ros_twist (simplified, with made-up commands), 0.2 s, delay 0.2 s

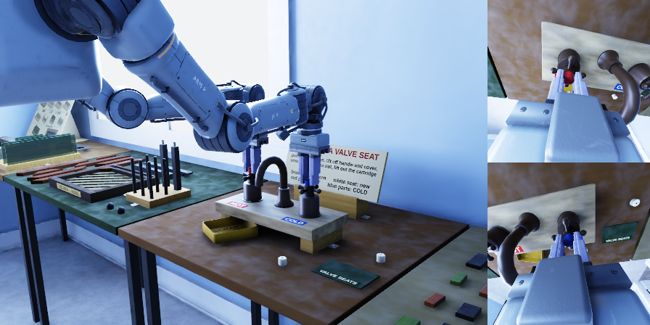R 644 -125 168, 0 0 -100, 0 -100 0, 21. L 645 85 167, 0 0 -100, -1 -100 0, 21. Base. Camera -304 -852 496, 68 70 -23, 71 -70 -4

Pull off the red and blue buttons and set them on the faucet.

right_twist: {linear: {x: 0.006, y: -0.001, z: 0.035}, angular: {x: 0.00, y: 0.00, z: 0.00}}
right_gripper: {position: 0.010}
left_twist: {linear: {x: 0.004, y: 0.002, z: 0.041}, angular: {x: 0.00, y: 0.00, z: 0.00}}
left_gripper: {position: 0.010}
cmd_vel: {linear: {x: 0.000, y: 0.000}, angular: {z: 0.00}}
